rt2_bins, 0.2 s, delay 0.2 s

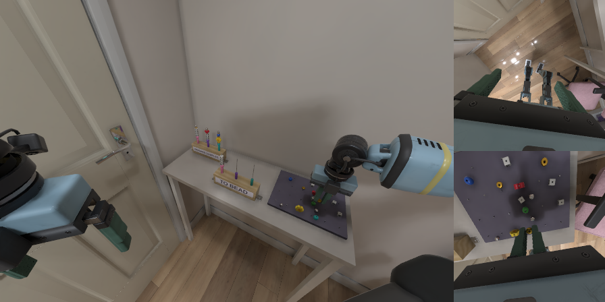R 425 -421 889, 0 0 -100, -70 -72 -1, 12. L 329 159 1097, 0 0 -100, 0 -100 0, 110. Base. Camera 194 -22 1336, 78 -20 -59, -25 -97 0

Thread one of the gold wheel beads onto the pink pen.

0 150 155 146 128 128 130 235 128 128 128 128 128 128 0 128 128 128
